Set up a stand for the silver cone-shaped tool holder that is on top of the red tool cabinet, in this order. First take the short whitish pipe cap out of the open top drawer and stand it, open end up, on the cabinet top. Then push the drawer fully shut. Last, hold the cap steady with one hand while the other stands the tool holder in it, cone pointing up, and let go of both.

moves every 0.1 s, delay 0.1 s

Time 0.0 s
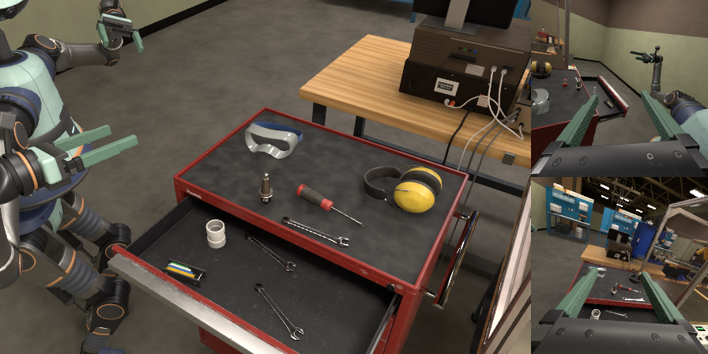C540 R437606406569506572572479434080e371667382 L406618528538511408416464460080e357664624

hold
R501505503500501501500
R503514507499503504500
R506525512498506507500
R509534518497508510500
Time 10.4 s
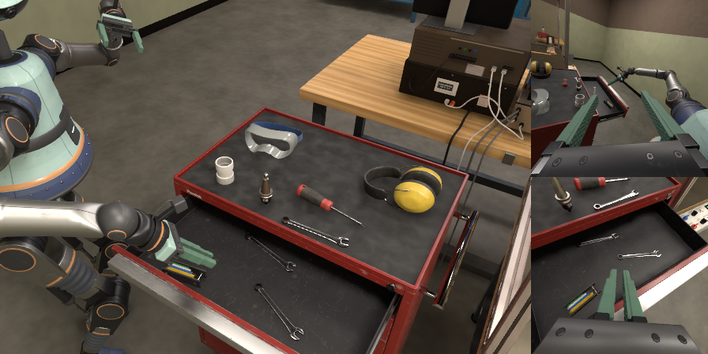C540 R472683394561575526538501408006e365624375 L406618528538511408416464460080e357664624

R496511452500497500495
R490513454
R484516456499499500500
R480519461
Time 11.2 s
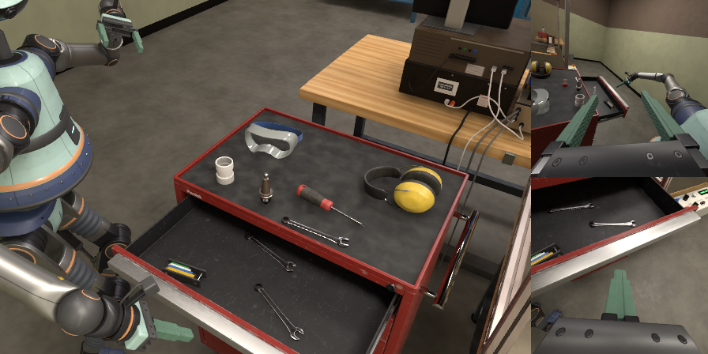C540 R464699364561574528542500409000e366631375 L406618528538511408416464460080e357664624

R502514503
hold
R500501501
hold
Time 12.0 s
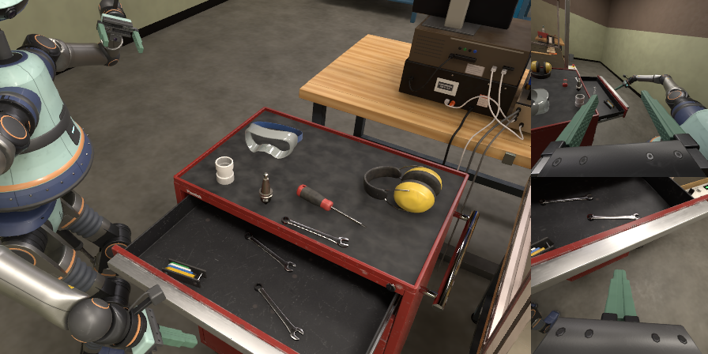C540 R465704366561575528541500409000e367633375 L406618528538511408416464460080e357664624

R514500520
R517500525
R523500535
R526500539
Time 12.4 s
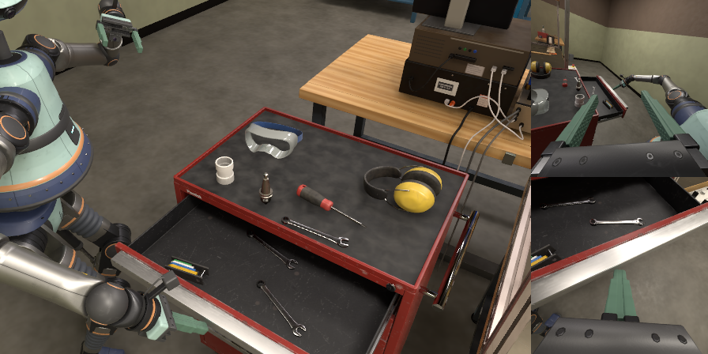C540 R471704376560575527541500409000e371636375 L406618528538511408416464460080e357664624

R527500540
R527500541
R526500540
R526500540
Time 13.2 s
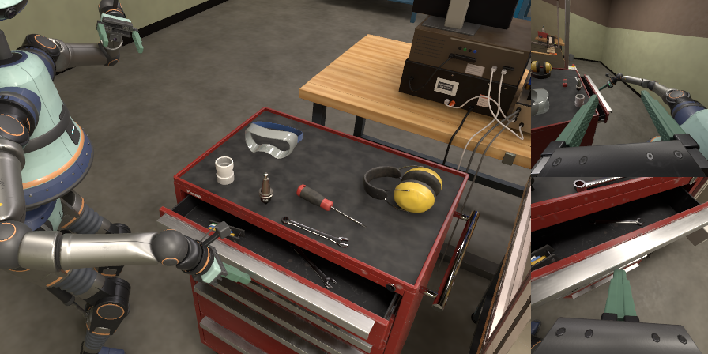C540 R492704406560575527541500409000e385651382 L406618528538511408416464460080e357664624

R519499531
R515499523
R511499517e510501508
R509499514
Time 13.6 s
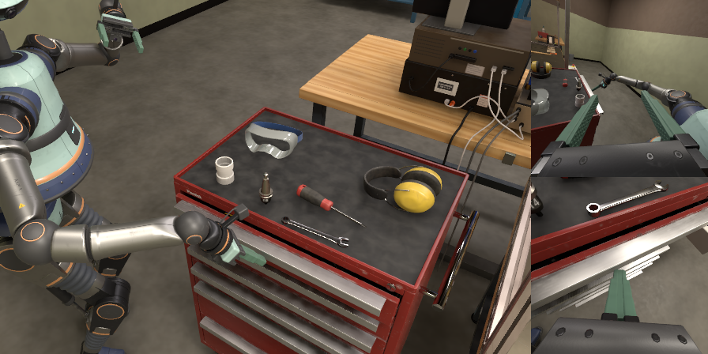C540 R500704419560575527541500409000e395656389 L406618528538511408416464460080e357664624

R507499512500500499500
R504500507
hold
hold
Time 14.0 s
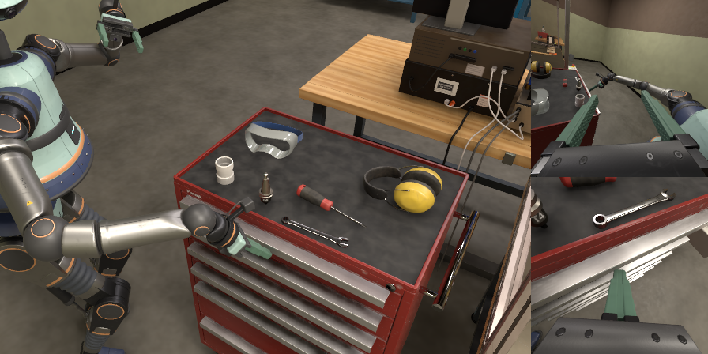C540 R502704422561575527541500409000e396656391 L406618528538511408416464460080e357664624

hold
R498495497 L507506496502500500500
R494487491 L515513491504500500500
R492475487 L523520486507500499500
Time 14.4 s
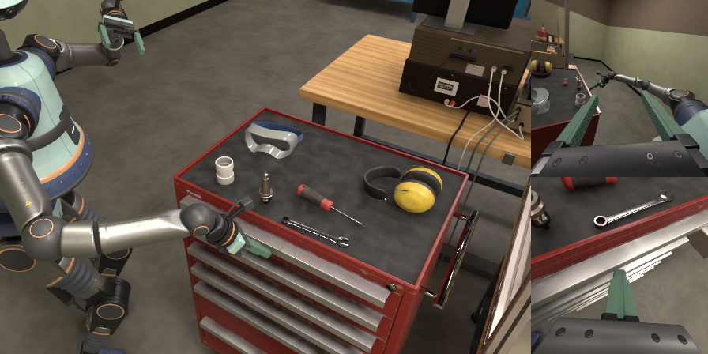C540 R502702422561574527541500409000e396656390 L408620527538513409416465460080e358664623

R492465491500500500510 L529526481509499499500
R495457501500500500508 L534530478510499499500
R496456513500500500515 L536532478511499499497
R494459527 L537534477512499499500
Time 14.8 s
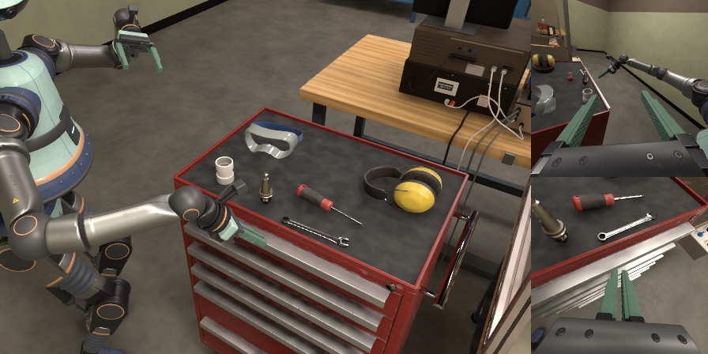C540 R499686420561574527541500409006e393651387 L421631518539525411415472455080e368664618

R492466537500501500521 L536533478511499499500
R491469541 L537533478511499499500
R491471542500501500515 L537533478511499499500
R491473539 L538533477512499499500
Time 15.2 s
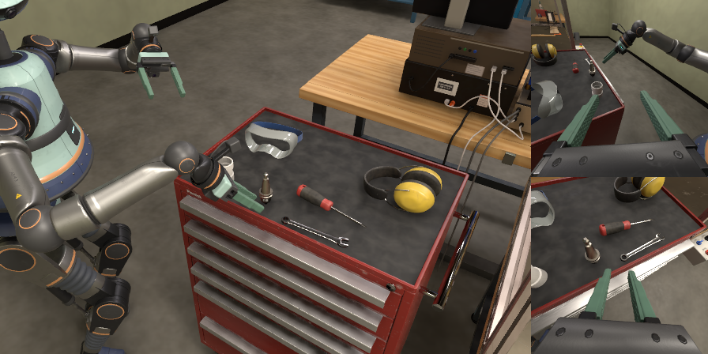C540 R495669439562574526540499408040e398647390 L439648506540541418415482450077e382663605

R492476534500501500506 L538533477512498499500
R494482526 L538533477511498498497
R497489517 L536532478511499498500
R499494509 L534530480511499499500
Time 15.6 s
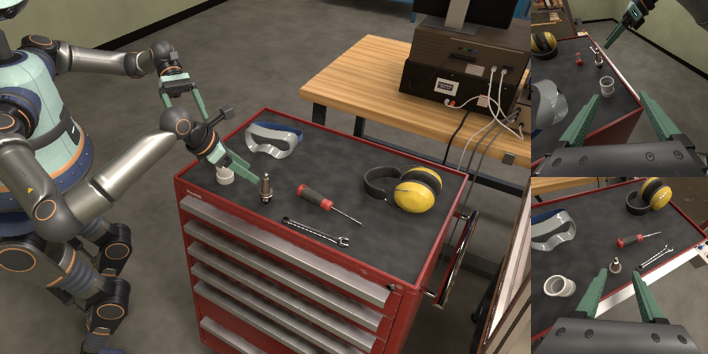C540 R492661450562574526539499408046e404646394 L455663496541554427415493447074e391661592

L532527482509499499500
L524520487507499499500
L515512491504499499500
L508506496502499500500
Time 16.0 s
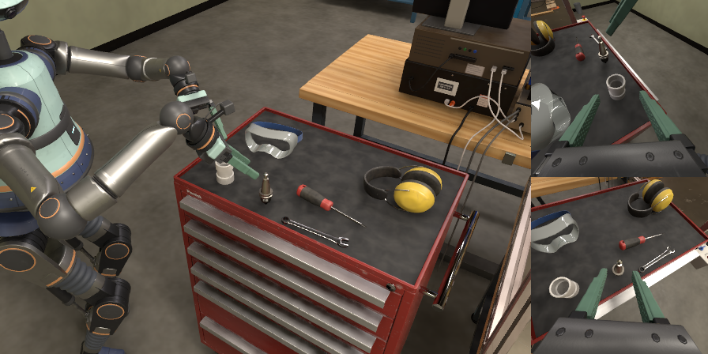C540 R492661451562574526539500408046e404646395 L465671490542561433416499446074e396659583

hold
hold
hold
R504506502500500500497 L504506495
R509512504 L508512488500500500496
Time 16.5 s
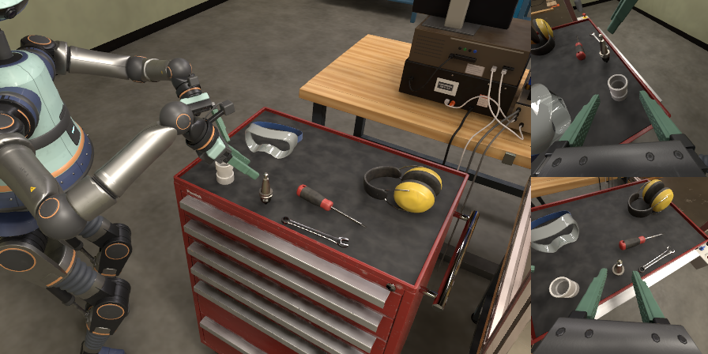C540 R492661451562574526539500408046e404646395 L466672490543562434416500446074e397659581

R513516506 L512517483
R514517506 L514519482500500499497
R514518507 L514520481
R514517507500500500493 L513520482
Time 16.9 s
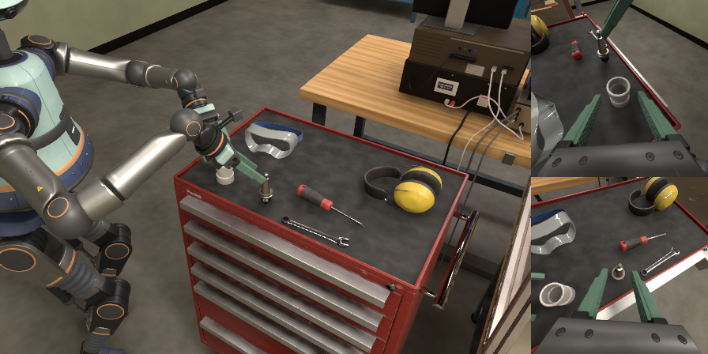C540 R498668453562574526539500408043e407649399 L471680482543562434416500446067e398661571

R512514506 L511516485
R508511504 L508512489
R504506502 L505506494
hold
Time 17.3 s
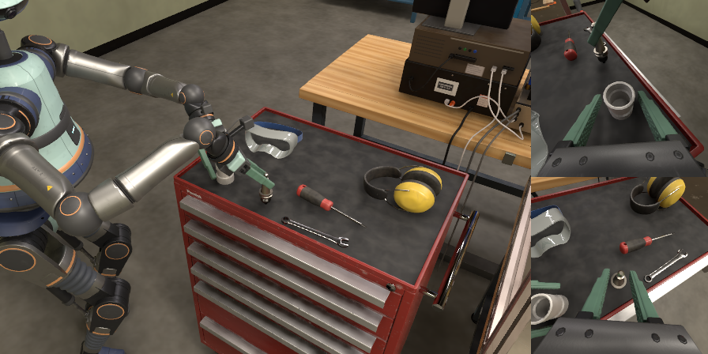C540 R502674456561574526539500408036e409651402 L475687476543562434416500446067e399661564

R500500500 L500500500
R500500500500500500464 L499500500500500500460
R500500500 L500500500500500500460
L500500500500500500460
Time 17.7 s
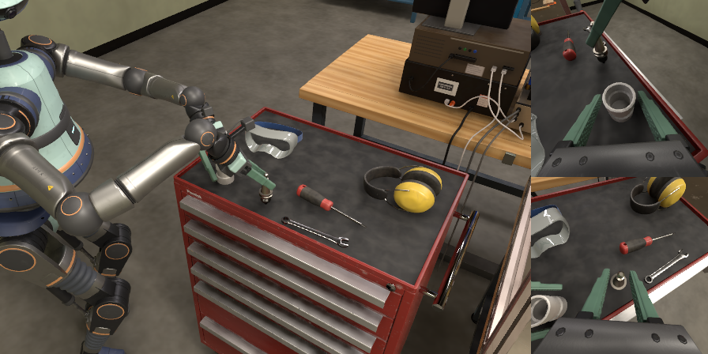C540 R502674455562574526539500408031e409651402 L476687476543562434416500446062e399662564

L500500500500500500460
L500500500500500500460
L500500500500500500490
L500500500500500500490
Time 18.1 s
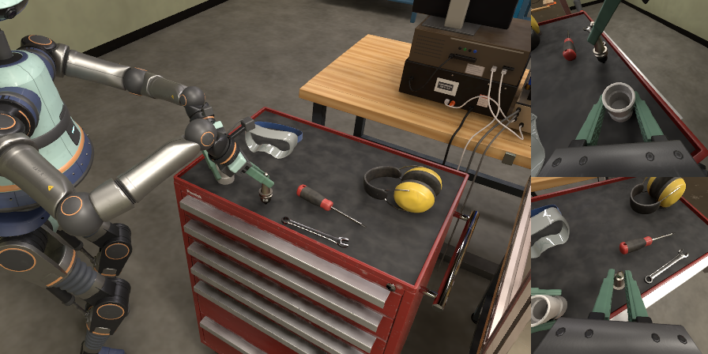C540 R502674455562574526539500408018e409651402 L476687476543561434416500446044e399661564

L500500500500500500490
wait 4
R500492500500499500500
R500483500500498500500
R500472501500498500500
R499466501500497500500
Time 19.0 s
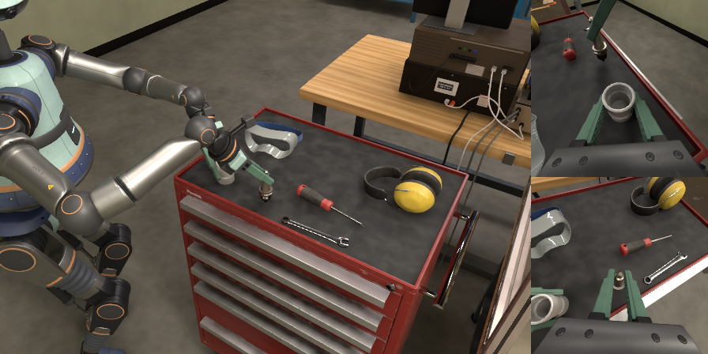C540 R502669455561575527541500409018e411648403 L476687476543561434416500446044e399661564

R497464504500496499500
R492466507501496499500
R483477515500495500500
R476487522500495500500
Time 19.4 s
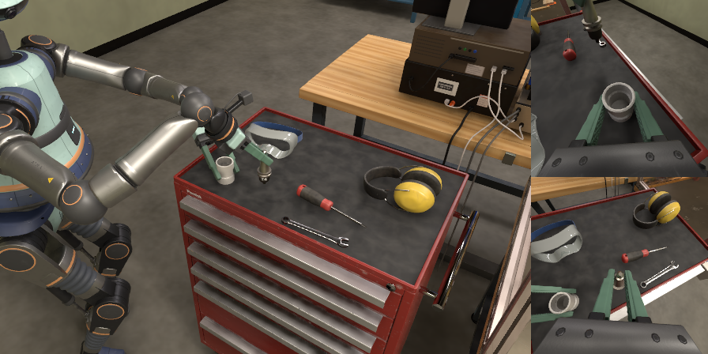C540 R501656457560574530545500411018e412644404 L476687476543561434416500446044e399661564

R471494526500495500500
R469498526500495500500
R469500527501494500500
R470500527501494500500
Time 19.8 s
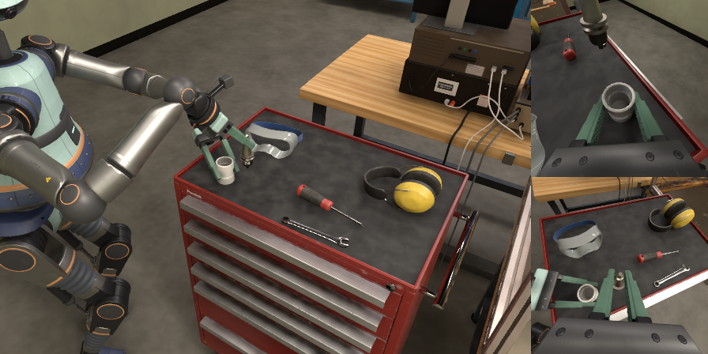C540 R487653469557574535553499415018e411644403 L476687476543561434416500446044e399661564

R471500525500495500500e500499500
R474501522500496501500e501497501
R484507514
R494515506500499500500
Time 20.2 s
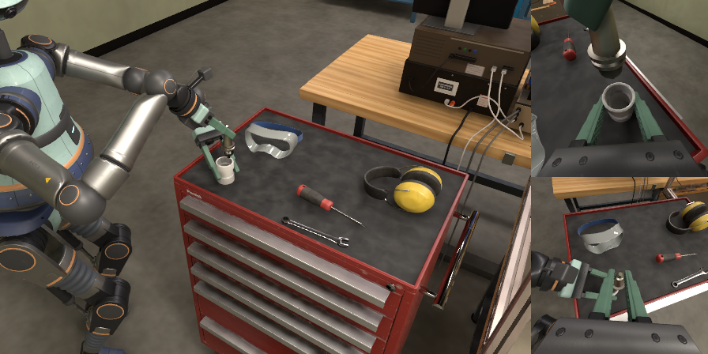C540 R475653480554574539559500419018e411644403 L476687476543561434416500446044e399661564

R499519501500499500500
R499518500
R499516500
R499513500
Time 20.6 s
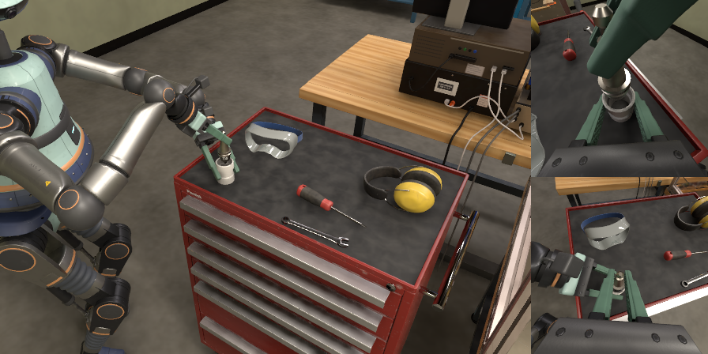C540 R475660480554574540559500419018e410647401 L476687476543561434416500446044e399661564

R500507500
hold
hold
hold
